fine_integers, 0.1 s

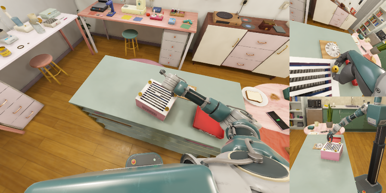R 490 -254 136, 1 1 -100, 36 -93 -1, 27, tips 15 26 124, 23 67 125, 6 68 125, -10 40 66, -21 39 60. Base. Head -5 58. Camera 122 -10 729, 53 -4 -85, -9 -100 0
48990,-25369,13646,-30791,-5813,-184,2661,1540,2595,12418,2339,6682,12540,601,6831,12505,-997,3992,6630,-2145,3907,5957,0,0,0,-863,10122

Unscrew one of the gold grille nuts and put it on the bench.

49005,-25361,13176,-30788,-5819,-191,1915,1540,2996,12418,2339,6182,12540,601,6431,12505,-1000,3997,6644,-2112,3933,5997,5,8,-3,-840,10094
